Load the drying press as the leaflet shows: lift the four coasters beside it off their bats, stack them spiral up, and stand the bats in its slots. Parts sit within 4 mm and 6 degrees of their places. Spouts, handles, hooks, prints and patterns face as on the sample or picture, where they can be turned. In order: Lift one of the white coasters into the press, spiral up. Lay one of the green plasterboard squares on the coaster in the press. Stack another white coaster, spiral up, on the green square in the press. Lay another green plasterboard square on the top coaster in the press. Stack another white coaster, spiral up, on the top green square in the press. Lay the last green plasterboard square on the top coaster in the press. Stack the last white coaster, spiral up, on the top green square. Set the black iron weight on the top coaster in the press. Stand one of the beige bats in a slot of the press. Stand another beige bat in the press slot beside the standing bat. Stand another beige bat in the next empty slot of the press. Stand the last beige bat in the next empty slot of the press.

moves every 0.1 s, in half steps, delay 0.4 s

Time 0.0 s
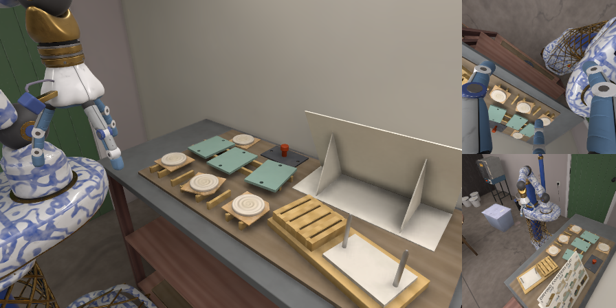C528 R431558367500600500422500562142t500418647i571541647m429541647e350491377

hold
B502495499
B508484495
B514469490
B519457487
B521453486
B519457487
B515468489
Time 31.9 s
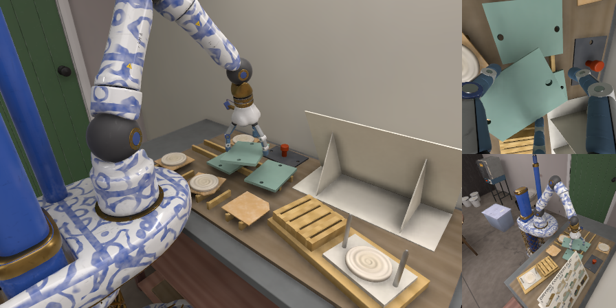C528 R510608469512598515598485515121t500427647i552530650m437537647e449491433

R555484399496470502500
R555484401496470504500
R555486401496470502500
R555488401496470502500e542514482
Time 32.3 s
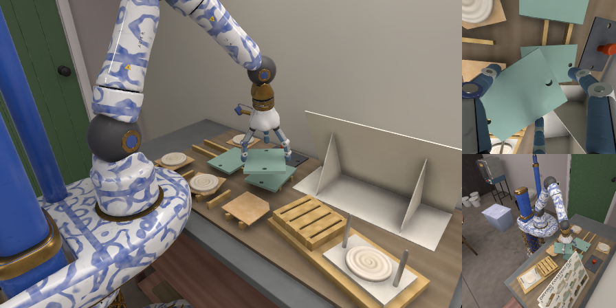C528 R521604448508599513592487538121t500427647i552530650m437537647e456489424

R555488401496470502500
R555488401496470502500
R555490399498472502500
R555492401498476500500
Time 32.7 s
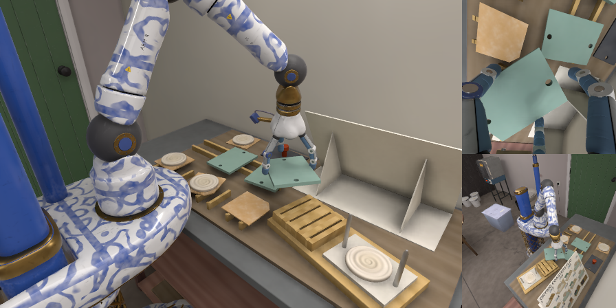C528 R532601426503599512581490558121t500427647i552530650m437537647e465490417

R555494401498476500500t501507501m506489502
R553496399498478502500
R553500403498480502500t501508502
R550506409498484500500
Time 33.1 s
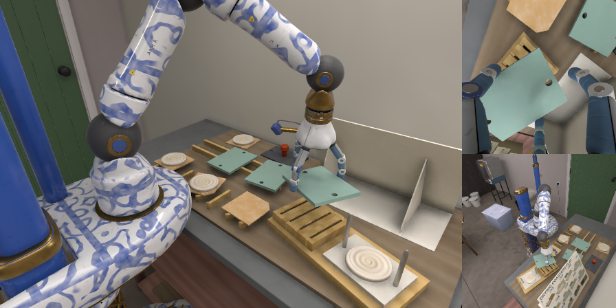C528 R543598405499600510567493574121t500427647i552530650m437537647e476494412

R540508426498486498500
R528510449500490500500
R515514471
R507520487
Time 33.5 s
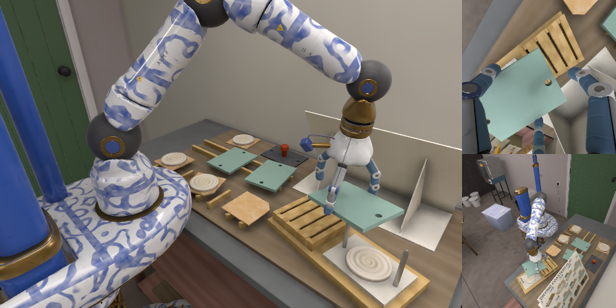C528 R553598387496600509555495583122t500426647i552530650m437536647e487502403

R502516496498500498500
R500508500
hold
hold
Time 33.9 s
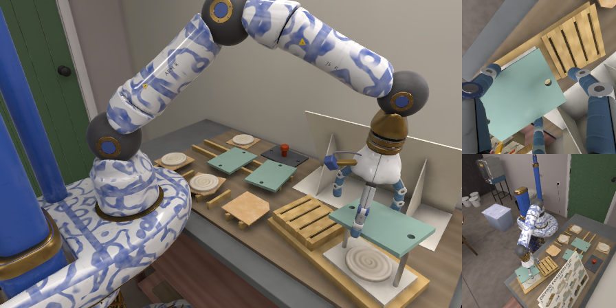C528 R561600372494600508547496588122t500426647i552530650m436536647e494509396

Rt501508501m508491502
R498500502506500503500
R498500504512500505500
R498506502512498505500
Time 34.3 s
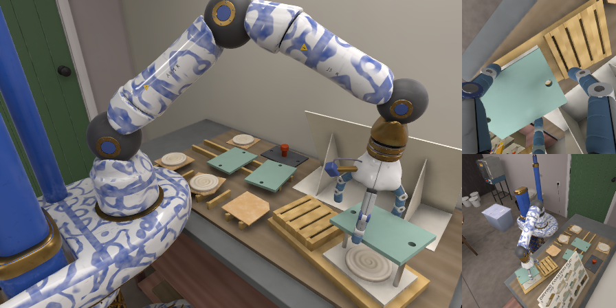C528 R561602372495600507547496588122t500426647i552530650m436536647e495509396

R500512502508498505500e513516495
R500518502504500502500
R500524500
R498528500
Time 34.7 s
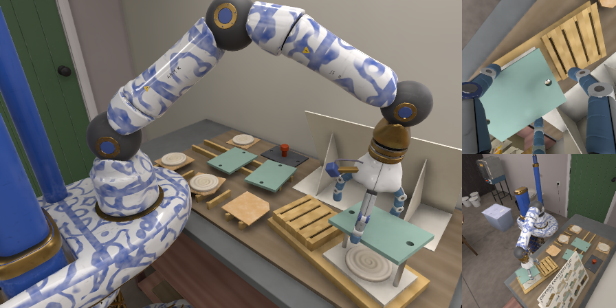C528 R561603372493599511547493588122t500426647i552530650m437536647e496510394

R498536500
R500550500
R500562500
R500560500
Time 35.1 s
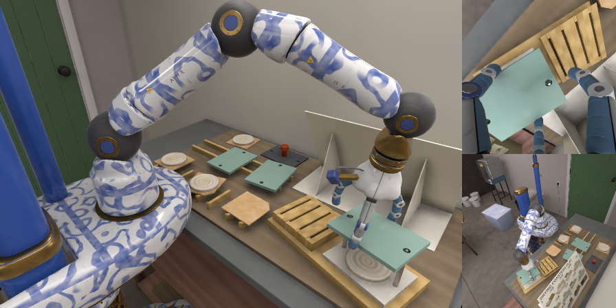C528 R560607373491598515547491588122t500426647i552530650m437536647e498513394

R500548500t501506502m506493502
R500534500t500502501m502498501
R500520500t500499500i501500500m499500500
R498510500i501501500m499500500
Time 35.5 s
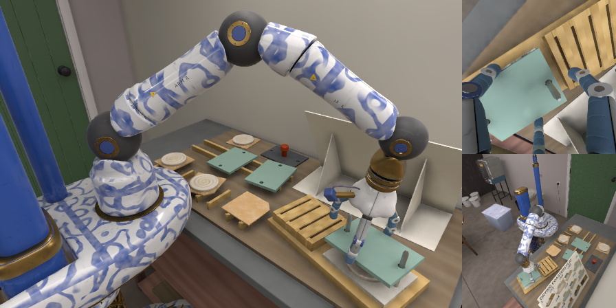C528 R560618373491598515547491588122t500426647i552530650m437536647e501517393

R498502500t500498499i502501500m498500500
Rt500498500i503502501m498501501
Rt500493499i508504500m495502500
Rt500495500i510506499m496503500
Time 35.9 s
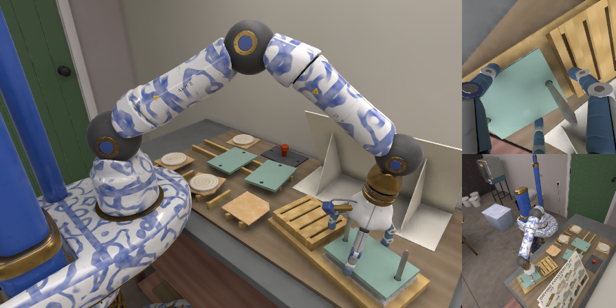C528 R560625373491598515547491588124t500425647i553530650m436537647e503521392

Rt500498500i510506497m498501499
R500498500i508505497
R500488500t500500501i507504498m500501500
R500472500500502500500t500499500m499501500
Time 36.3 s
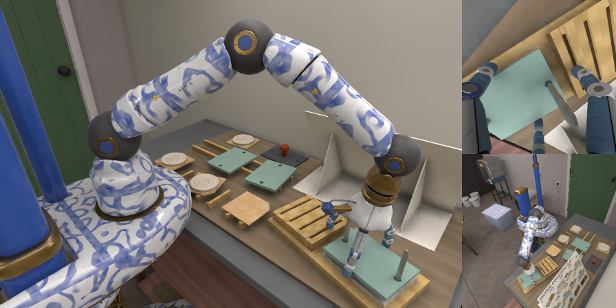C528 R560625372491599515547491588135t500420646i558534650m431539647e503521392

R500450502498504500500
R498436502498506502500
R496442504
R491458505500502500500
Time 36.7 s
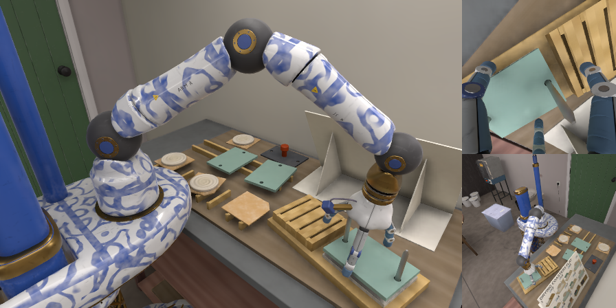C528 R560623372491599515547491588142t500419647i569540647m430540647e503520392

R478474516498504500500e480474520
R465480526498506502500t500503500i498499500m502499500e473468529
R454482537496510502500t500509500i494496500m507496500
R443484542494516501500t500512500i491495500m510494500
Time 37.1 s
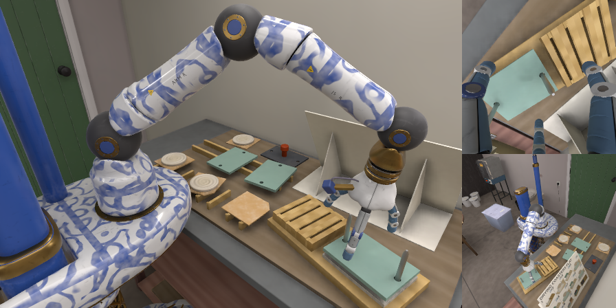C528 R560612373491599514550492586142t500418647i570541647m429541647e499515394

R434486549492524501500t500511500i491495499m509495499
R430490555490528501500t500508500i492495499m509495499
R423496558488532501500t500505500i491495500m509495500
R419500560488536501500t500504500i490494500m510494500
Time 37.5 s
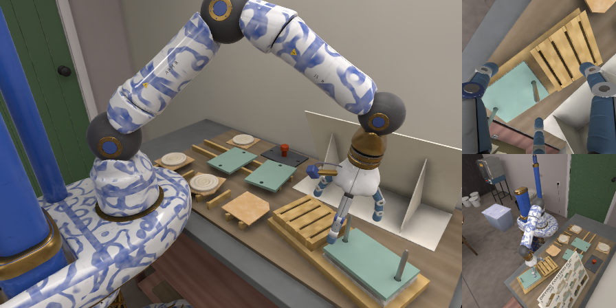C528 R552608379492599512555494583135t500425647i566538647m434538647e493508399

R415504563488540501500t500505500i496498500m505497500
R415508565486544499500t500507500i497498500m504498500e427468544
R412512567484546496500t500503500i499500500m501499500e427474544
R412514567484548496500t500499500i493496500m507496500e427478539
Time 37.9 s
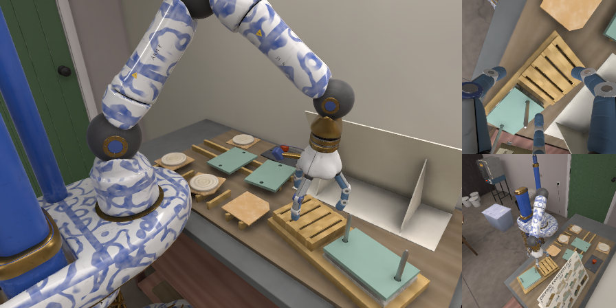C528 R537607390495600506572499569110t500435647i554531647m446531647e480497407

R413518565486548497500t500499500i499499500m501499500e432484535
R413520565487546495500t500504500i499499500e434490535
R412522567487546493500t500505500i496498500m503498500e437494540
R415524565489544491500t500502500i500500499m499501500e439500544
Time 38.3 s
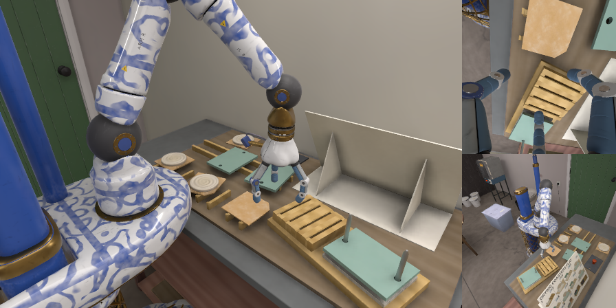C528 R518609404499600498590502543099t500441647i550529647m451528647e465490416

R419526562491540491500t500501500i498499500m502499500e441508548
R423526558493536493500t500501500i502501500m498501500
R428526555493532493500
R432526553493528493500
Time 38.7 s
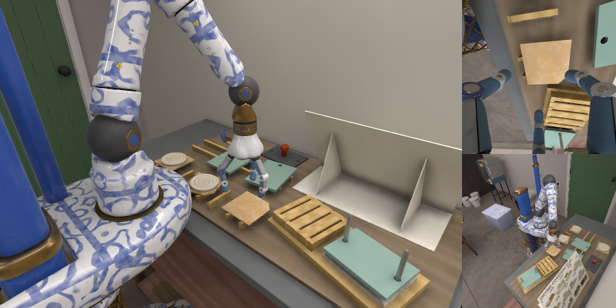C528 R500613418502599488599499510092t500444647i546526647m454526647e451487424

R434528551495524493500
R439530546496520496500
R454524533498516498500
R470514521500510498500
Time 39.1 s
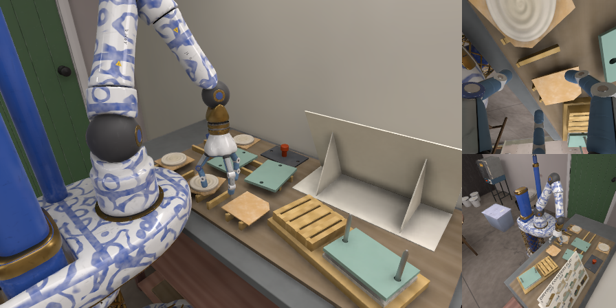C528 R485619430505598482599492485093t500445647i547527647m453527647e438490434

R487506511
hold
R500500500
hold
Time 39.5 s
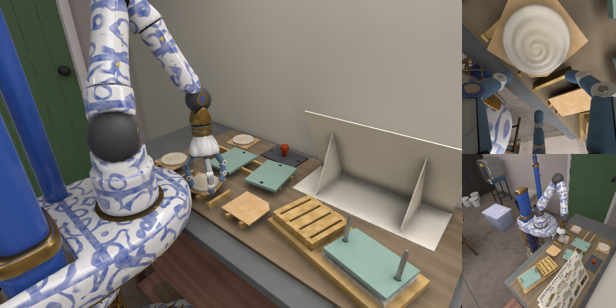C528 R474624438506597478595488472093t500445647i547527647m453527647e428494443

hold
R502496498
R503492494
R503498494
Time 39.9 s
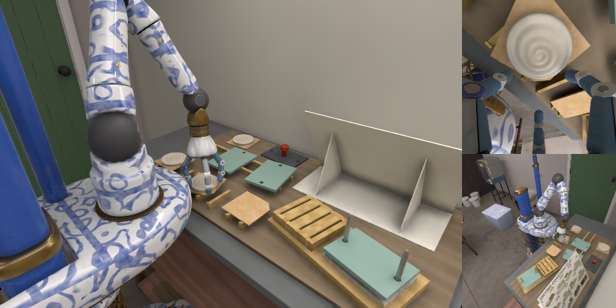C528 R473625439506597478595488471093t500445647i547527647m453527647e427495444

R502506496
hold
hold
hold
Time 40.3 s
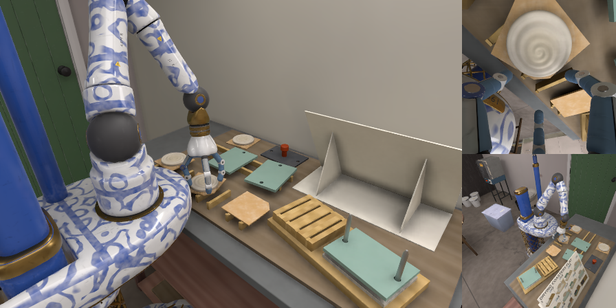C528 R473624438506598479595488471094t500445647i547527647m453527647e427494443

R500510500500502500500
R500520500
R499520506
R496512516500500498500
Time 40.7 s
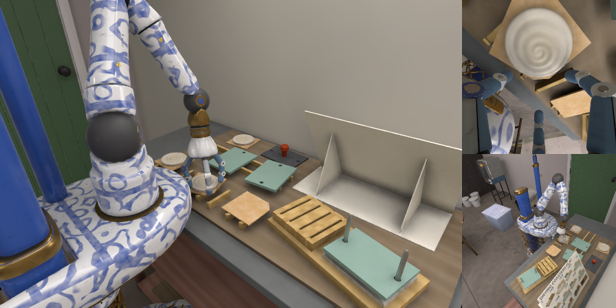C528 R473625438506597478595488471094t500445647i547527647m453527647e428495443

R493506525
R492502533
R492500539
R491500543
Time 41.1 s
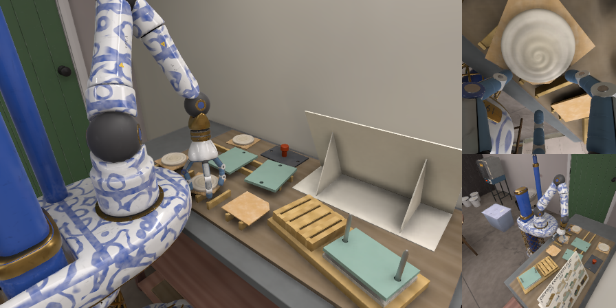C528 R473628439506597478595488471094t500445647i547527647m453527647e429497446

R490500537
R493500527t500497500i503502500m497502500
R496500518t500491500i509505500m492505500
Rt500487500i512507500m489507500
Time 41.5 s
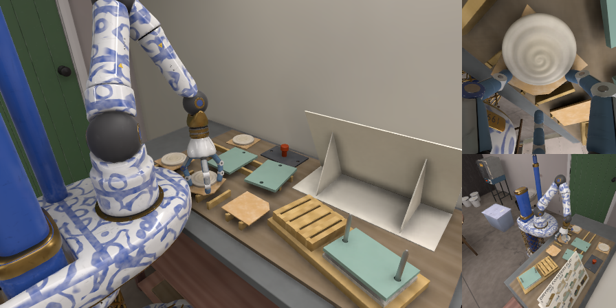C528 R471628446507597478595487471094t500445647i547527647m453527647e426499449

hold
Rt500495500
Ri501501500
hold
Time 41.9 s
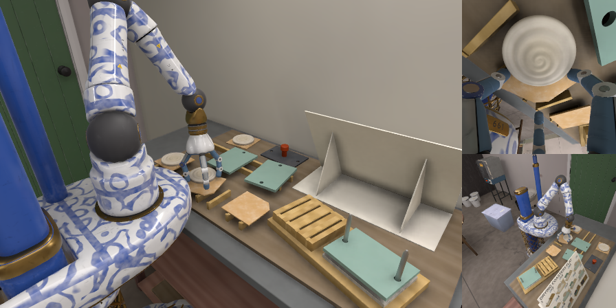C528 R470629451507597478595487470105t500439647i552530647m448530647e423500450

R500498502
R499498512500498500500
R498498522500494502500
R498504522498494502500
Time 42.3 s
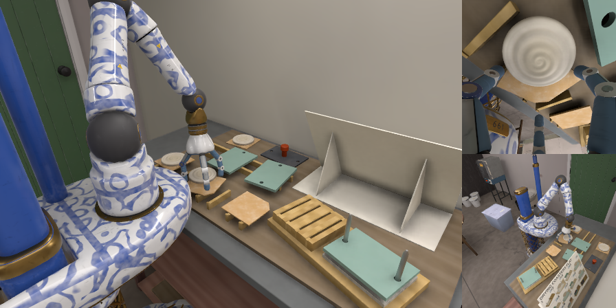C528 R470629451507597478595487470120t500432647i559534647m441534647e423500450

R500508514t500504500i498499500m502499500
R499506508500498500500t500509500i494496500m507496500
R500502504t500512500i490494500m510494500
R500500502i490494500m509494500
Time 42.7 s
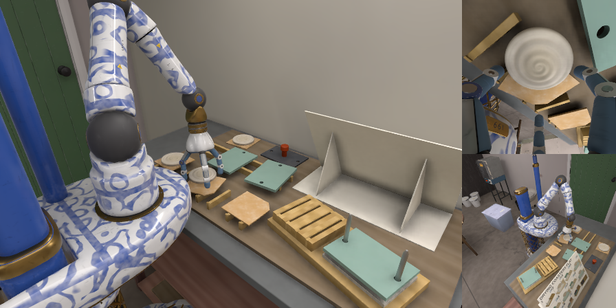C528 R470628454506597478595488473120t500431647i559535647m441534647e423501451

R500500504t500494500i502500500m504497500
Rt500496500i499497500
R500500502t500502500i495494500m505498500
Rt500507500i490494500m507496500
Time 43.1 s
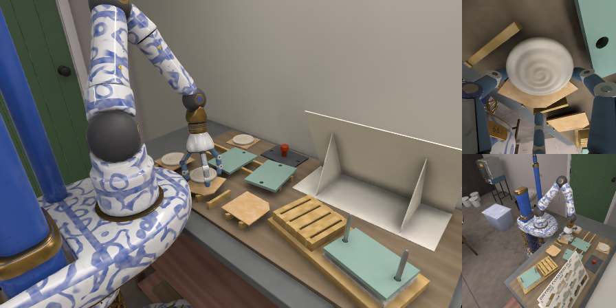C528 R470630456507597478596488474105t500439647i554532647m449530647e423502452

Rt500508500i490494500m508496500
Rt500508500i490493500m506496500
Ri492492500
R500496500i493491500
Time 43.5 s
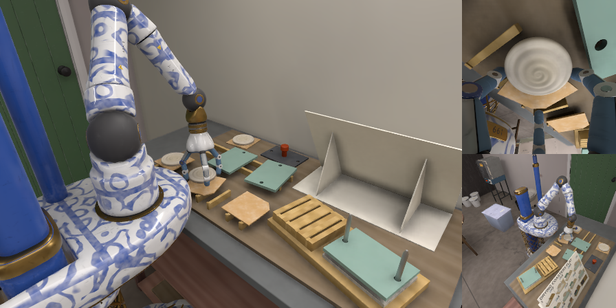C528 R470630457507597478596488474102t500437647i552531646m453527647e422502453

R500488500i494490500
R502480498
R509480489t500505500i496491500m498501500e495490489
R520484478t500504500i497493500m497502500
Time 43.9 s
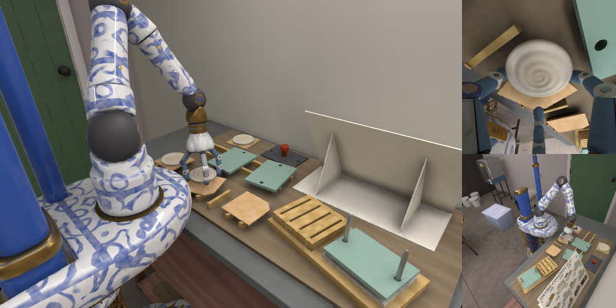C528 R470630457507597478596488474095t500438647i550532646m460523647e422503453

R540484460t500504500i497494500m496503500
R559478442i497495501
R572472431i496494501m499500500
R577468424t500507501i493492501m503498500
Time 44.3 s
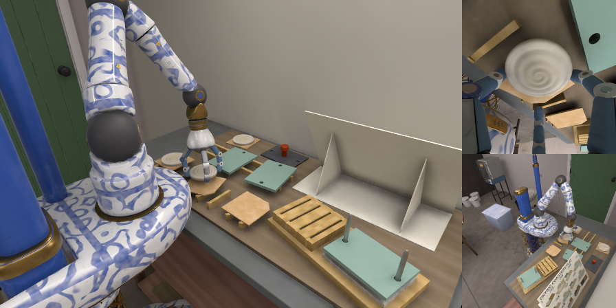C528 R471626455507597478596488474096t500437646i551531646m460523647e422501451

R579466422498500498500t500508501i492491500
R579464422i492491500m503498500
R577464422
R579464422496500500500
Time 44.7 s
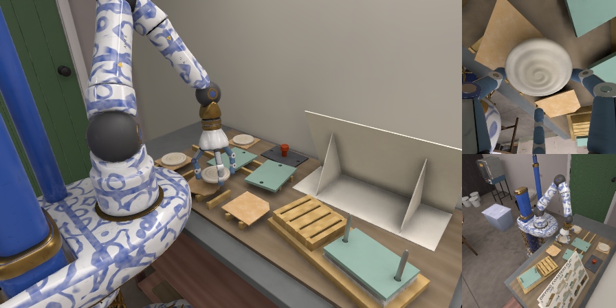C528 R483621443506597478596488474099t500437646i552531647m457525647e430497447

R579464422
R579464422
R579464422
R579466422498500498500
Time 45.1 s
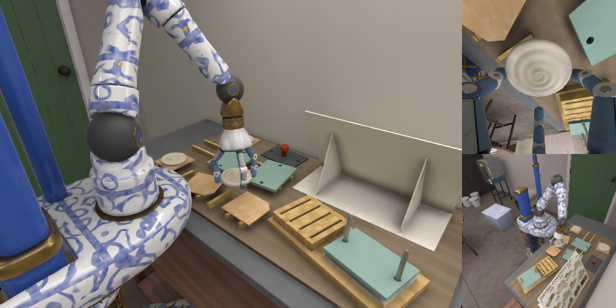C528 R499614426507597478596487474096t500438647i551531647m460523647e440493440

R579468422t500507500i494492500m500501500e550510485
R579468422e554514486
R579468422496500498500e556514480
R579470420t500506500i494492500m499500500e561516476
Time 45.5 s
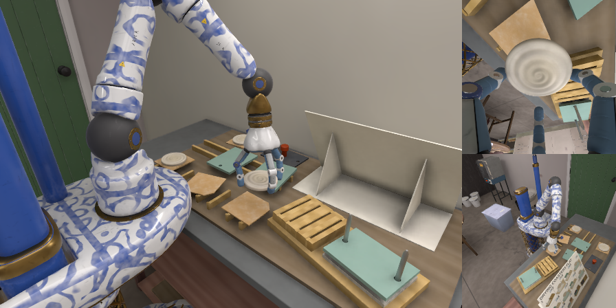C528 R516607409506597476596487474096t500438647i551531647m460523647e451492434

R579474420i495492500m498501500
R579476422t500505501i495493500
R581480420m498501500
R581486420498500498500i494493500
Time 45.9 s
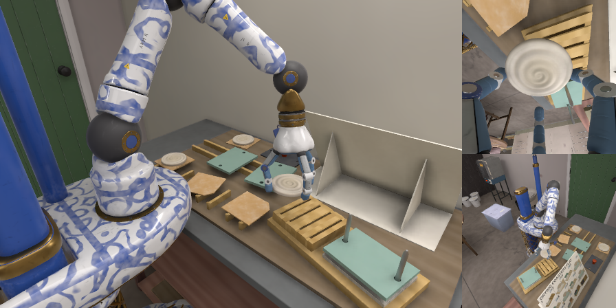C528 R532600393507596475596486474096t500438646i552531647m460523647e463494430

R579498420t500508500i493492500m501499499
R577508424i492491500m502499499
R565526435m502499500
R552544449498498498500i493491500
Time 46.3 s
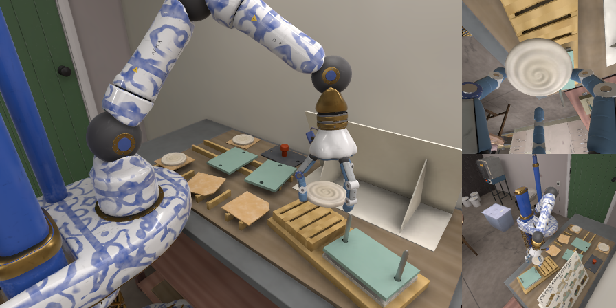C528 R547595378507596474596486474098t500437647i552531646m459524647e477499423

R533554469
R520556482t500506500i495492500m499500500
R509564493i495493500m498501500
R502572498t500505500
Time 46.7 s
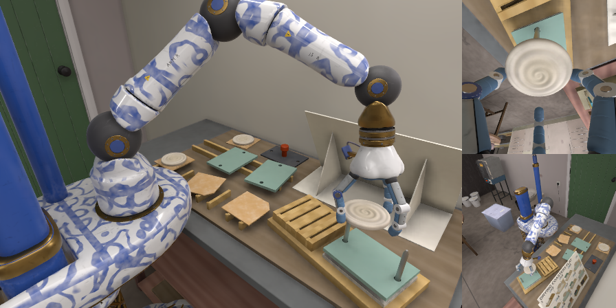C528 R564598360507596473596486474096t500438646i551531646m460523646e492509414

R500562502i495494500m498501500e519530506
R500540502t500505501i495493500
R500518502t500506501i494493500m501500500
Rt500507501i493492500
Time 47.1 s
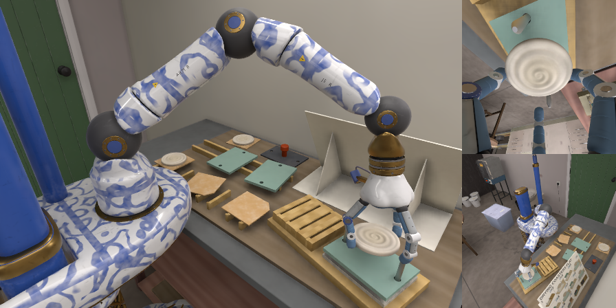C528 R568611357507596472596486475097t500438646i552531646m459523646e499517410

Ri493491500m502499500
Rt500508500
Rt500507500
R498504500i494492500
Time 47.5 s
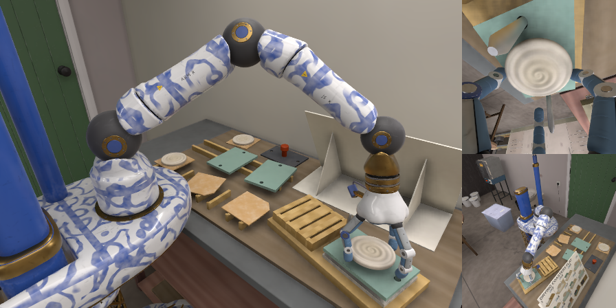C528 R568619357508596472596485475097t500437647i551531646m459524646e502521411

R498508498502502500500t500505500i496494500m499500500
R500510498t500502500i499498500m499500500
R500508498t500499500i501500500
Rt500499500i501500500m499501500
Rt500498500i501501500m498502500
Rt500498500i502501500m497502500
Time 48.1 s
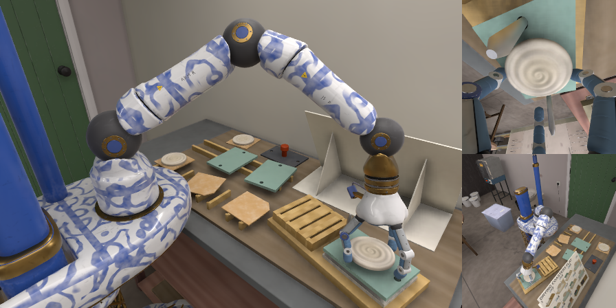C528 R568620357508596473596485475096t500438646i552531646m460523646e502522411

R500498500t500495500i505502500m493504500
Rt500492500i509504500m484509500
Rt500496500i506503500m485509500
Rt500501500i502501500
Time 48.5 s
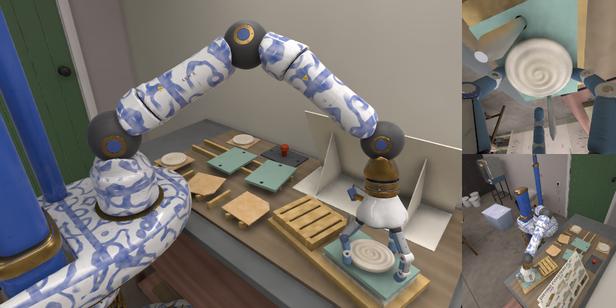C528 R568621356507596473596485475100t500436646i553532646m459524646e503522410

Ri498499500
hold
R500492500t500498500i501500500m497501500
R500480500
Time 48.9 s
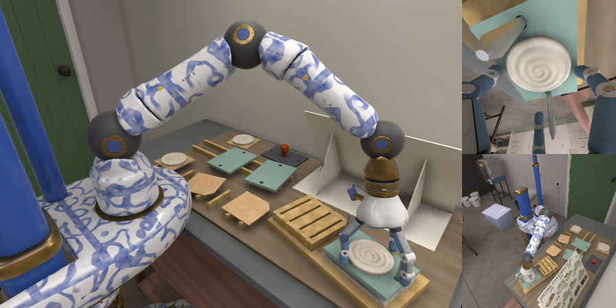C528 R568621356507596473596485474117t500429646i560535646m448530647e503522410

R500464500502502500500t500499500
R498450502502504500500
R495452508
R492468519500502500500
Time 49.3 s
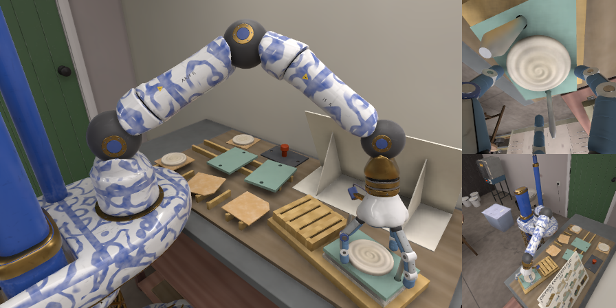C528 R568620356507596473596485474123t500430646i560535646m440535647e503522410

R484484537500504500500t500495500i504502500m496502500
R472492559502508500500t500492501i508505501m492505500
R461494580502514498500t500492500i507504500
R454496594504520498500
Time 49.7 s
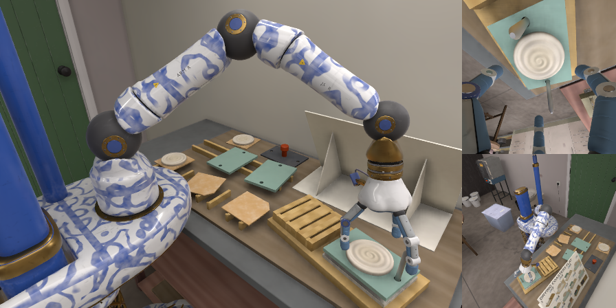C528 R567611358507596474595485473124t500430646i561535646m439535647e500518410

R449500601504524500500
R449506601506528501500t500499500e457492564
R449510603506530501500
R451512601506530501500
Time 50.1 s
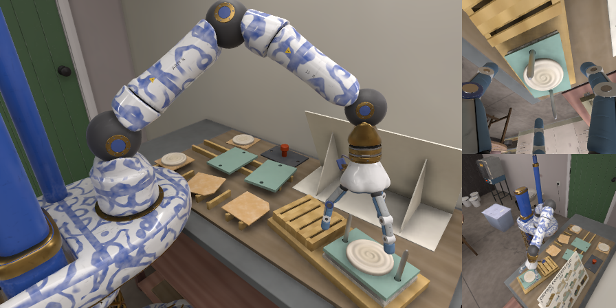C528 R561609371507597475592484465141t500422647i568539647m431540647e494513418

R451512601504530500500
R451516599504532500500
R451518599506532501500
R451520599506532503500
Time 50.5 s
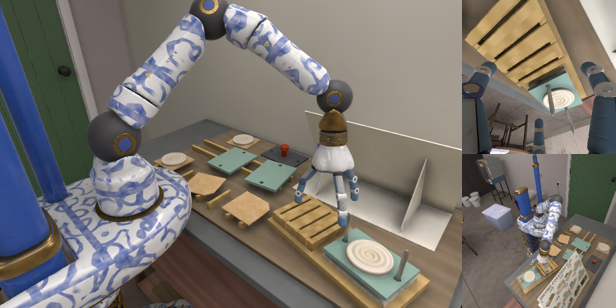C528 R550611393503597478583485447142t500420646i569539646m431540647e484510431

R451522599504530502500
R451524601504530502500e461518548
R451524599504528500500e459518546
R451528599504526500500e461520542
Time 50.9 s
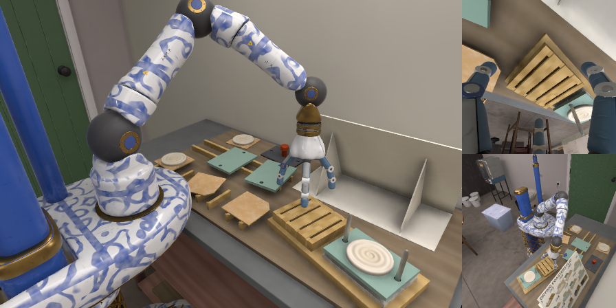C528 R540614414499598481569487429142t500420646i569539646m431540647e475510442

R454530594504524500500
R459530586502518502500
R467526567502514502500
R477520546
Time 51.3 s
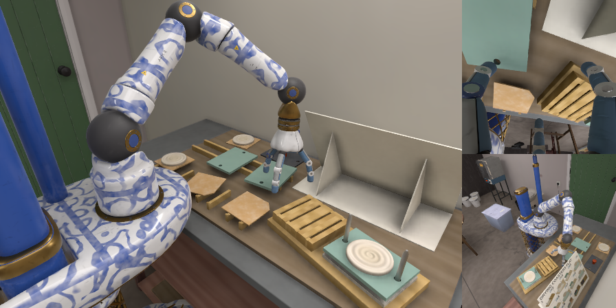C528 R529619435495599484552489415142t500420646i569539646m431540647e467513452

R487510525502504500500
R495504510
hold
hold
